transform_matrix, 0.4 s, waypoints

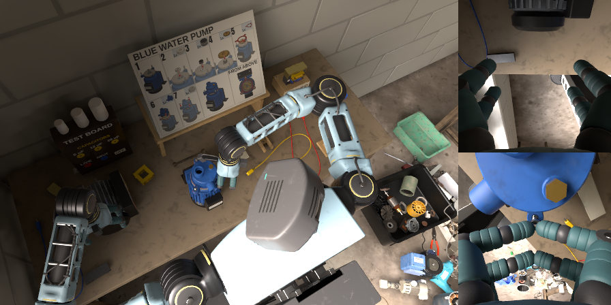R 327 -21 985, -1 1 -100, 82 -57 -1, 0, tips 19 -7 108, 19 9 110, -19 5 107, -19 -6 108. L 342 369 1023, 0 0 -100, -1 -100 0, 86, tips 19 51 131, 19 -51 131, -19 -51 131, -19 51 132. Base. Camera -33 219 2009, 38 -25 -89, -48 -87 4
right matrix: 0.574 0.819 -0.005 0.327 0.819 -0.574 0.006 -0.021 0.002 -0.008 -1.000 0.985; gripper: 0.000; thumb: 0.019 -0.007 0.108; index: 0.019 0.009 0.110; middle: -0.019 0.005 0.107; ring: -0.019 -0.006 0.108
left matrix: 1.000 -0.008 0.003 0.342 -0.008 -1.000 -0.002 0.369 0.003 0.002 -1.000 1.023; gripper: 0.086; thumb: 0.019 0.051 0.131; index: 0.019 -0.051 0.131; middle: -0.019 -0.051 0.131; ring: -0.019 0.051 0.132
base: 0.000 0.000 0.000

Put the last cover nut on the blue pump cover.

right matrix: 0.575 0.818 -0.004 0.327 0.818 -0.575 0.007 -0.021 0.004 -0.007 -1.000 0.981; thumb: 0.019 -0.004 0.106; index: 0.019 0.001 0.104; middle: -0.019 0.001 0.104; ring: -0.019 -0.002 0.105
left matrix: 1.000 -0.008 0.003 0.342 -0.008 -1.000 -0.001 0.369 0.003 0.001 -1.000 1.023; gripper: 0.087; middle: -0.019 -0.052 0.131; ring: -0.019 0.052 0.131
